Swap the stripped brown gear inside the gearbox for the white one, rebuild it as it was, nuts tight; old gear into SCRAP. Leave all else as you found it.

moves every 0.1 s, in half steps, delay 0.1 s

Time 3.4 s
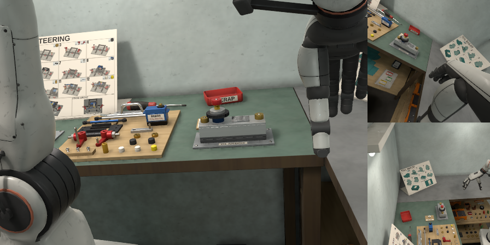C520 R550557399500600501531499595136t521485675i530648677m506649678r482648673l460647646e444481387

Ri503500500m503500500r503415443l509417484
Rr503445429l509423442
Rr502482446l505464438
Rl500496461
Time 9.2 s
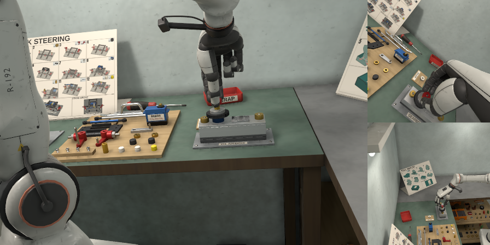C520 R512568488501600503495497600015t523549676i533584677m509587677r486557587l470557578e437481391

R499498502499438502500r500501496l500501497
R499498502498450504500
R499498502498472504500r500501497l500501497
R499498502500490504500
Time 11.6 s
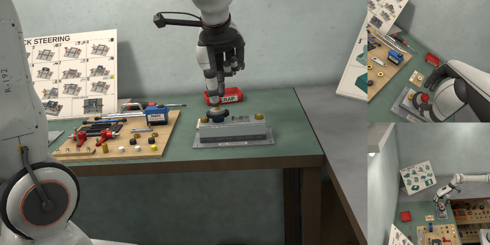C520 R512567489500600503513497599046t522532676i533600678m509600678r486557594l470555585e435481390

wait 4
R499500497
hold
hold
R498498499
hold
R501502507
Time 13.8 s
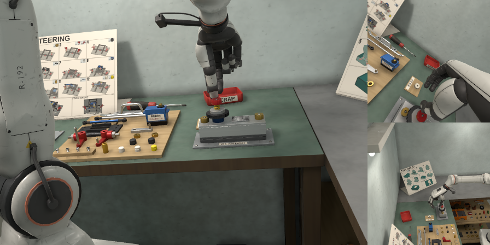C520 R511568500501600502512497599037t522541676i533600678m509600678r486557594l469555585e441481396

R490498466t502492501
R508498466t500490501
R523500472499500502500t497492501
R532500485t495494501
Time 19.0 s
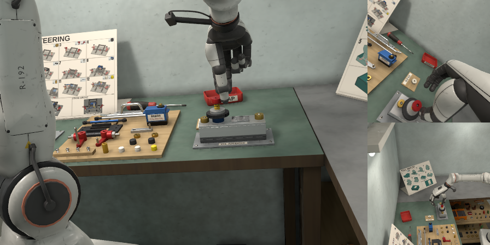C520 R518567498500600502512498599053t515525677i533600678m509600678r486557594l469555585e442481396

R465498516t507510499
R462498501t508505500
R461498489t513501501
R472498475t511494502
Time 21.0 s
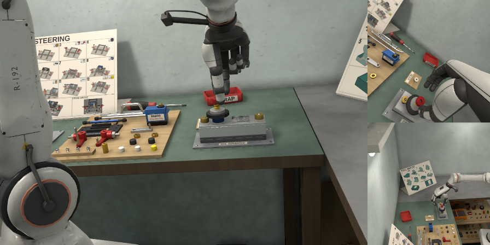C520 R517567494500600502512498599051t520528677i533600678m509600678r486557594l469555585e440481394

R497500532t502507499
R483498529t504506499
R470498519t505503500
R463500506t506499501
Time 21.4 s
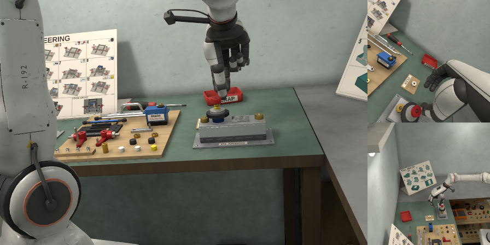C520 R516567501500600502512498599040t518538675i533600678m509600678r486557594l469555585e443481397

R465498489t504496501
R472500477t502494501
R485500468t500493501
R500498464t498494501
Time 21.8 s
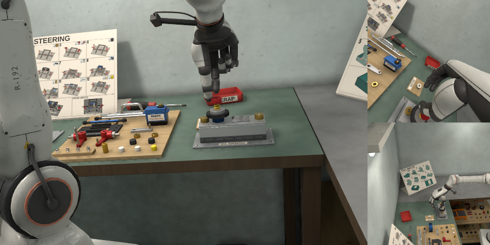C520 R509567498500600503512497599042t525537676i533600678m509600678r486557594l469555585e438481394

R515498470t497495501
R525500477t496497500
R518502478t495500500
R505502478t496502500
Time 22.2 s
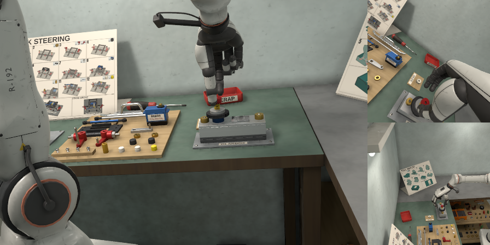C520 R512567492500600503512497599050t523528677i533600678m509600678r486557594l469555585e437481392

R497502479t498503500
R497502480t500503500
R497502487
hold
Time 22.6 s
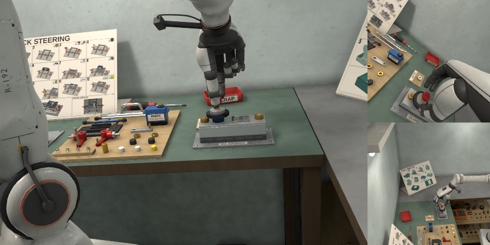C520 R512567489500600503512497599047t520532677i533600678m509600678r486557594l469555585e435481390

hold
Rt501504500i500497500m500498501
Rt501507499i500494500m500495500
Rm500495500
Rt500505500i500494500m500494500
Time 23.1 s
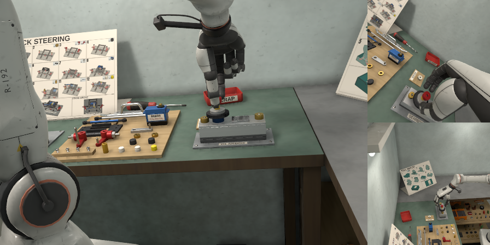C520 R512568488500600503512497599037t522538677i533596678m509597678r486557594l469555585e435481390

Ri500494500m500495500
Rt500503500i500494500m500495500
Rt500504500i500494500m500495500
Rt500505500i500494500m500495500
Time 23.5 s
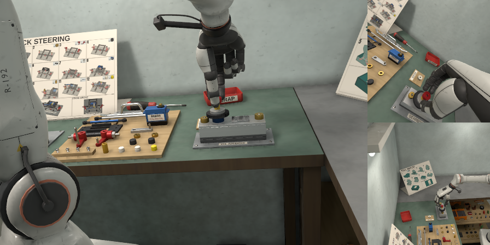C520 R512568488500600503512497599027t522541677i533589678m509591678r486557594l469555585e435481390

Rt500504500i500494500m500495500
Rt500501500i500494500m500494500
Rt500504499i500498499m500498499l501501499
Rt500510497i499496498m500496497r500501497l501501497
Rt501516495i498494497m499494496r500500496l501501496
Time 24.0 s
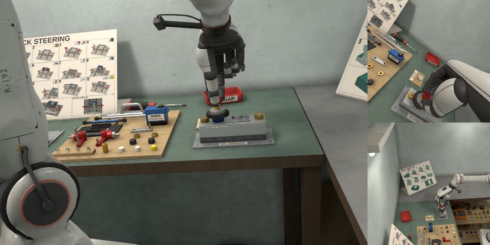C520 R512568488500600503512497599018t522544677i534583679m509586679r486557594l470555585e435481390

Rr500500496l501501496
Ri499492497m500492497r500500496l501501496
R501498498r500500496l501501497
Rt501514496r500501496l500501497
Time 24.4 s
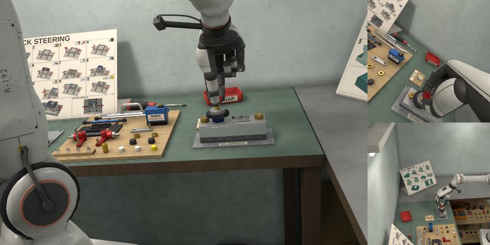C520 R512568488500600503512497599016t522547676i534583678m509586678r486557589l470557579e435481390

Ri498493498r500501496l500500497
Rm499492497r500501496l500501497
hold
Rr499501497l500501497
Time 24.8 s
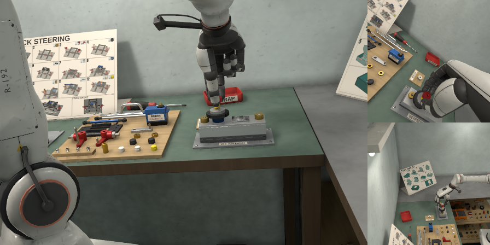C520 R512568488500600503512497599016t522547676i534583678m509586678r486558583l470558575e435481390

R501492498
R501482498r499502498l500501498
R504472500
R514472503
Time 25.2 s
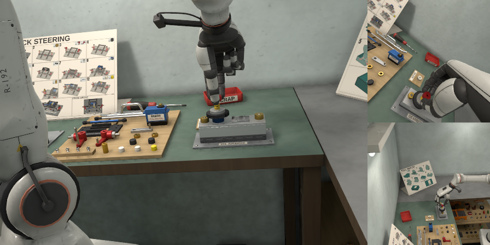C520 R512566488500600503512497599016t522547676i534583678m509586678r486559580l469559573e435481390

R532484507r500502499
R554510512
R577530517
R595540521
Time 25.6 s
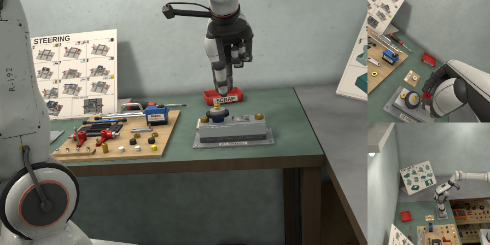C520 R519563490500600503512497599016t522547676i534583678m509586678r486561579l469560572e439481394

R604544524
R607546523
R599544521
R581538517
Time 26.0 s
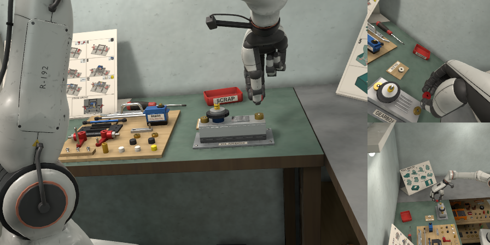C520 R541573495499600502512498599016t522547676i534583678m509586678r486561579l469560572e459486405

R554542512
R529552506
R508556502
R500550500
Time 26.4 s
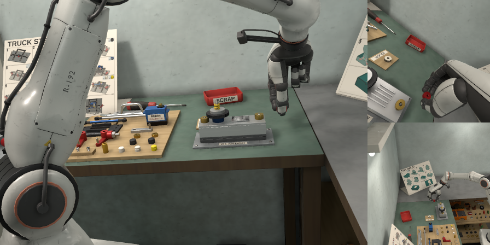C520 R555583498499600502512498599016t522547676i534583678m509586678r486561579l469560572e471492411

R496538498
R496528498
R496516498
hold
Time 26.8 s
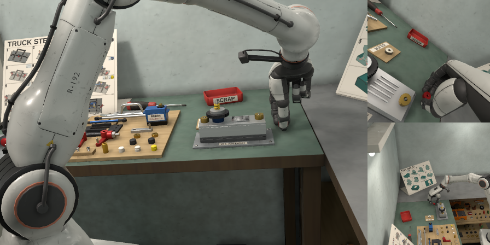C520 R555592498500600503512497599016t522547676i534583678m509586678r486561579l469560572e473493412

hold
Rt501507499i499496499m500496499
R498504499t501500500i500499500m500499500
Rt500499500i500501500m500501500
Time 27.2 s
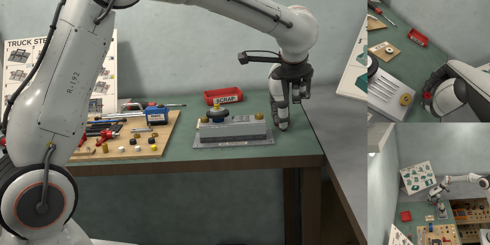C520 R555592498500600503512497599016t522547676i534583678m509586678r486561579l469560572e473493413

Rt500498500i500501500m500501500
Rt500497500i500502499m500502499
Rt500496500i500502499m500502499
R498502499t500489500i500512499m500508499r500497504l501498505
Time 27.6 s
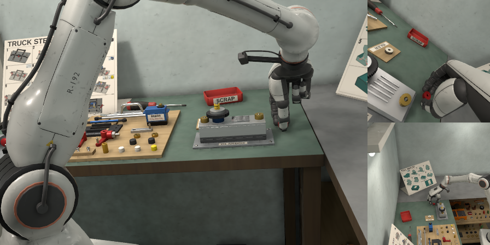C520 R555593498500600503512497599019t522546676i534585678m509589678r486561579l469560572e473493413

R498498499t500481501i500517500m500514500r500496505l500498504
R497480496t500473501i500518501m500515501r500498508l501497508
R497460496t500477500i500510500m500510500r500499505l500499505
R498444499t500495500i500504500m500504500l500500504
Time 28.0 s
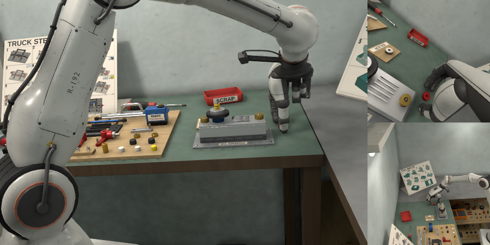C520 R555591498500600502512498599054t522527676i534603678m509603678r486558585l469557577e473493412

R498442499t500506500r500500503l500500502
R492440498r500500503l501500502
R482444495t500505500r500500503l501500502
R460458491r500500503l501500502
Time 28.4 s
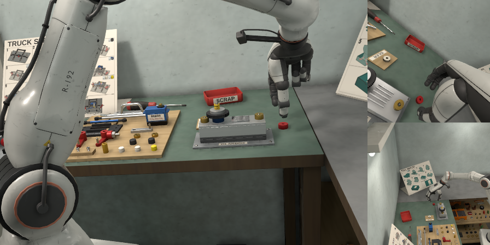C520 R554579498500600503512497599061t522524676i534607678m509607678r486557590l469556582e469491410

R434472484r500500503
R408478478l500499501
R393478477
R389480475
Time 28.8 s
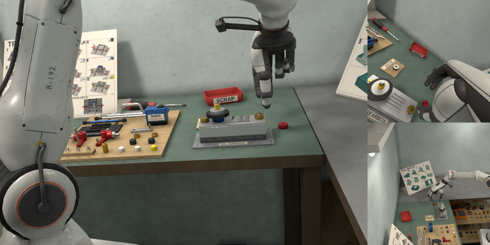C520 R541572495501600503512497599059t522526676i534607678m509607678r486557594l470556584e457485404

R394484475l501500500
R408488478
R428496483
R455516491
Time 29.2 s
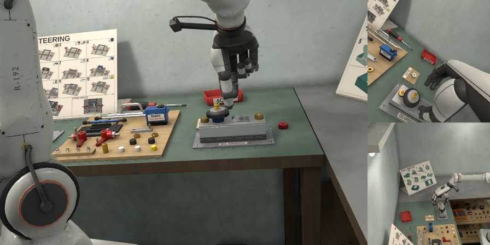C520 R519569490501600503513496599059t522526676i534607678m509607678r486557594l470556584e439481393

R478534495
R492540498
R498534499
R498518499
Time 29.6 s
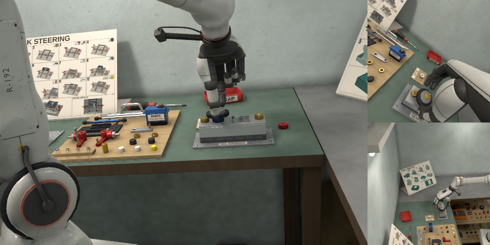C520 R512575488500600503512497599059t522526676i534607678m509607678r486557594l470556584e436481391

hold
hold
R501498498
Rt500502500i500497500m500497500
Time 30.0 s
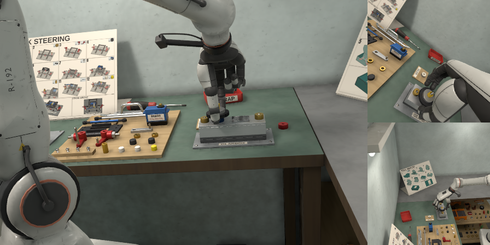C520 R512577488500600503512497599059t522526676i534607678m509607678r486557594l470556584e437481392

Rt500504500i500495500m500495500
Ri500495500m500495500
Rt499503500i500495500m500495500
Rt499503500i500495500m500499500
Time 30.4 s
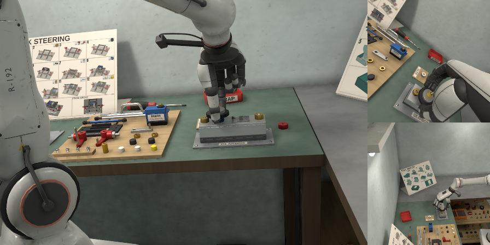C520 R512577488500600503512497599051t522530676i534602678m509602678r486557594l470556584e437481392

Rt500503500i500495500
Rt500500501i499500500m500498499
Rt500505499i499498499m500495498r500500498l500500499
Rt501511498i499495499m500493498r500500496l500500496
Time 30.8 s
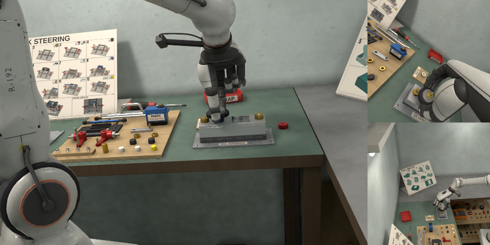C520 R512577488500600503512497599049t521530677i534599678m509602678r486557594l470556584e437481392

Rt501515497i499493499m500492498r500500496l501500496
Rr500500496l501501496
Rt501514497i499492498m500491498r500500496l501501496
Rr500500496
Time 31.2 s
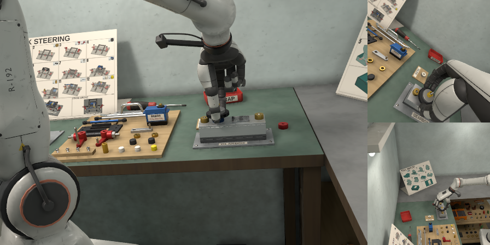C520 R512577488500600503512497599046t522532676i533599678m509601678r486557589l470556579e437481392

Rr500501496l500501497
Rr500501496l500501497
R498496499
R498488499r499501496l500501497
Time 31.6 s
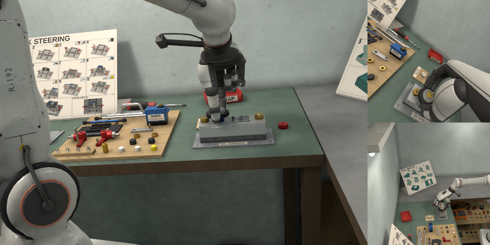C520 R512577488500600503512497599046t522532676i533598678m509600678r486558583l470558575e437481392

R499476497
R501460498
R501450498r500502499l500501499
R500444500
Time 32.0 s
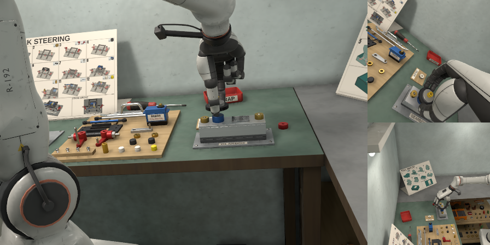C520 R512571488500600503512497599046t522532676i533598678m509600678r486559580l469559573e436481391

R501446498
R511460501t500515498r499502499
R522480505
R540502509
